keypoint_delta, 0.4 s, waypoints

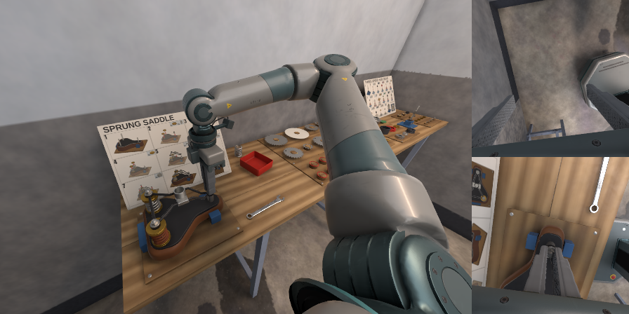R -82 383 381, 0 100 0, 57 0 -82, 12. L -588 303 -131, 1 100 0, 87 -1 49, 128. Base. Head -38 35. Camera 488, 0 57 82, 100 0 0

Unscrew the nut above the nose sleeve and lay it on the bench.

R500501500497499471501499527 L500500500 B500500500 E500500
